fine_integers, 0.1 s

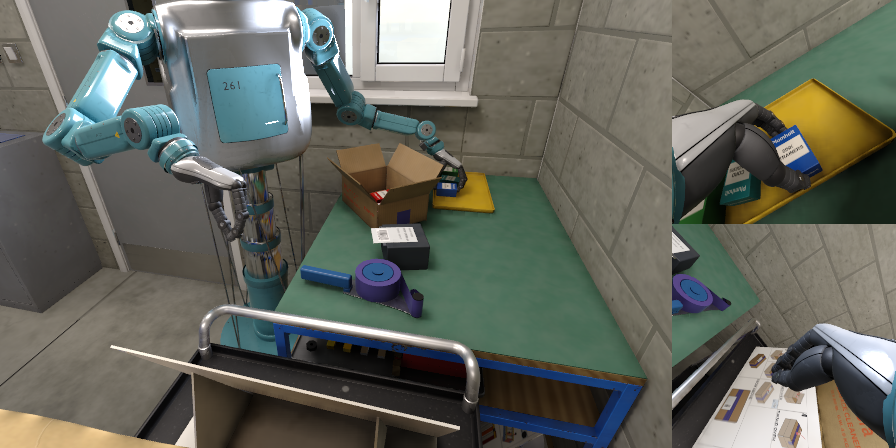R 584 -182 1092, 35 -3 -94, 66 71 22, 0, tips 15 41 124, 22 51 125, 5 50 125. L 235 656 850, 19 -18 -97, -65 -76 1, 65, tips 16 -1 124, 21 -80 125, 4 -81 125. Base. Camera 1150 -269 1409, -78 39 -49, 46 89 -3
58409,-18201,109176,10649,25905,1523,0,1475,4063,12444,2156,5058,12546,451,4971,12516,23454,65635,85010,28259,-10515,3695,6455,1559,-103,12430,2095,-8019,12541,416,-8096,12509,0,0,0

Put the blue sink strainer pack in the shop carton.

58420,-18184,109191,10648,25905,1521,0,1549,4339,12375,2118,4787,12450,461,4930,12464,23613,65396,87908,28311,-10699,3678,4955,1575,-1971,12423,2035,-7168,12447,423,-7606,12424,6,3,4
